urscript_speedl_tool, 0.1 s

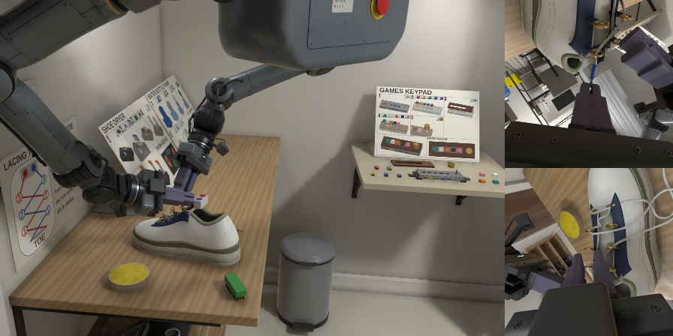R -166 496 1091, -31 76 -57, 45 65 62, 16. L -138 478 1019, 83 34 44, -12 -67 73, 2. Base. Camera 648, 1 36 93, 100 -3 0

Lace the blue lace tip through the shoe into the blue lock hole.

speedl(in_tool([0.016, 0.010, -0.026, 0.31, 0.08, -0.67]), a=5) # right
rq_move(212) # right
speedl(in_tool([-0.029, 0.008, -0.013, 0.00, 0.00, 0.00]), a=5) # left
rq_move(251) # left
set_base([0.000, 0.000, 0.00])
